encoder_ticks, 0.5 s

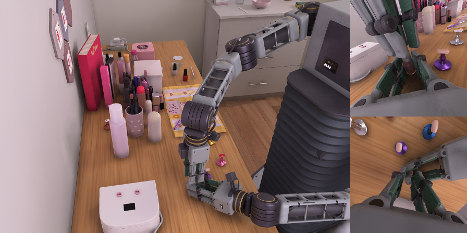R joints 78 -5 -78 44 -108 90 -128, 679 79 796, 0 0 -100, 8 100 0, 23. L joints 13 15 -13 87 83 -47 112, 675 85 745, 56 -80 -22, -82 -57 0, 25. Torso joints 232. Camera 970 671 1520, -28 -75 -60, -94 35 1
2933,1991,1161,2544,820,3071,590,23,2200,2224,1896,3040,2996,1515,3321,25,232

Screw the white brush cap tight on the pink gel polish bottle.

2950,1998,1124,2549,862,3055,229,23,2200,2225,1895,3040,2994,1514,3323,19,231
